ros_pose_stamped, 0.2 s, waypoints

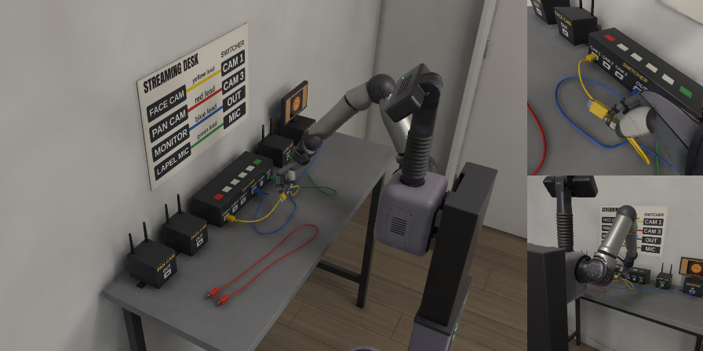R 467 -56 69, -31 36 -88, 95 19 -25, 0, tips 18 41 101, 17 54 105, 4 34 54, -8 32 49. Base. Camera -236 1293 1164, 42 -71 -56, -86 -51 0
pose: {position: {x: 0.4669, y: -0.0560, z: 0.0694}, orientation: {x: -0.637, y: -0.731, z: -0.037, w: 0.242}}
gripper: {position: 0.0000}
thumb: {thumb_x: 0.0184, thumb_y: 0.0406, thumb_z: 0.1009}
index: {index_x: 0.0172, index_y: 0.0545, index_z: 0.1053}
middle: {middle_x: 0.0043, middle_y: 0.0335, middle_z: 0.0539}
ring: {ring_x: -0.0081, ring_y: 0.0319, ring_z: 0.0491}
base: {forward: 0.0000, left: 0.0000, turn_left: 0.000}

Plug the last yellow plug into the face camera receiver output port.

pose: {position: {x: 0.4782, y: -0.0458, z: 0.0747}, orientation: {x: -0.721, y: -0.650, z: -0.001, w: 0.239}}
gripper: {position: 0.0005}
thumb: {thumb_x: 0.0195, thumb_y: 0.0473, thumb_z: 0.0976}
index: {index_x: 0.0171, index_y: 0.0464, index_z: 0.1028}
ring: {ring_x: -0.0082, ring_y: 0.0322, ring_z: 0.0492}
